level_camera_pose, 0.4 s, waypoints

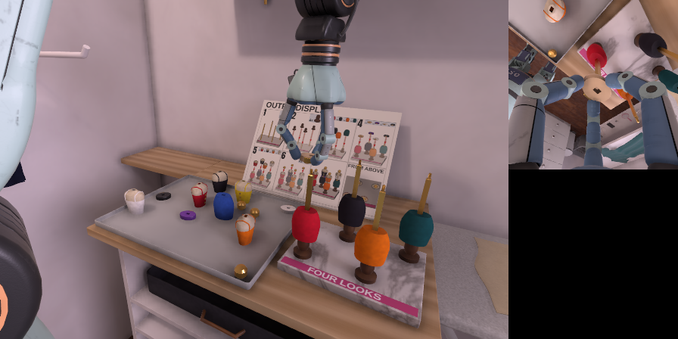R 102 151 485, -1 100 0, 98 1 -21, 31, tips 0 -21 146, 22 13 146, -20 12 146. Base. Camera 385, 1 36 93, 100 -3 0
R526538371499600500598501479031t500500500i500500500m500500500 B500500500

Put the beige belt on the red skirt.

R526540371499600500598500479016t500506498i490494496m509497497
